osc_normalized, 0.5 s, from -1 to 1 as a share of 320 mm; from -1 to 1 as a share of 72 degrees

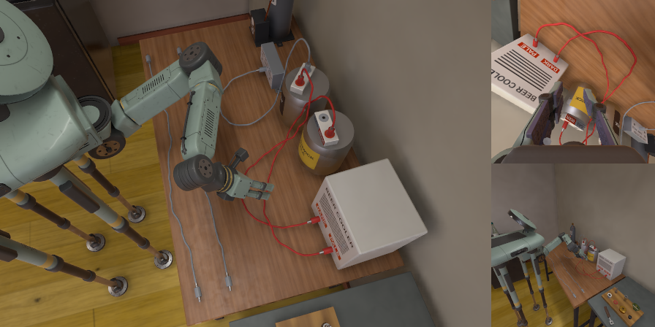R 510 -407 217, 60 -22 -77, -19 90 -40, 36. Base. Camera 279 -676 1100, 24 36 -90, 82 -57 -1

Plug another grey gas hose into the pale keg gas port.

[-0.372, -0.210, -0.170, -0.123, 0.410, 0.351, 0.40, 0.000, 0.000, 0.000]
